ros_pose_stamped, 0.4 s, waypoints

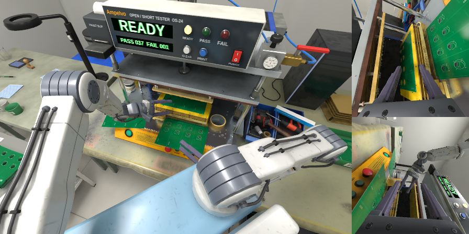R 491 -200 124, 92 37 9, -11 4 99, 60. L 720 -244 124, 6 -92 -38, -34 34 -88, 50. Camera 228 -35 691, 57 -29 -77, -45 -89 0
right_pose: {position: {x: 0.4910, y: -0.2003, z: 0.1243}, orientation: {x: 0.356, y: 0.571, z: 0.596, w: 0.438}}
right_gripper: {position: 0.0598}
left_pose: {position: {x: 0.7197, y: -0.2436, z: 0.1245}, orientation: {x: 0.162, y: -0.815, z: 0.552, w: 0.071}}
left_gripper: {position: 0.0502}

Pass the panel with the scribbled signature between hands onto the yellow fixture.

right_pose: {position: {x: 0.4913, y: -0.2003, z: 0.1240}, orientation: {x: 0.356, y: 0.572, z: 0.596, w: 0.438}}
left_pose: {position: {x: 0.6825, y: -0.2067, z: 0.1498}, orientation: {x: 0.163, y: -0.817, z: 0.549, w: 0.074}}
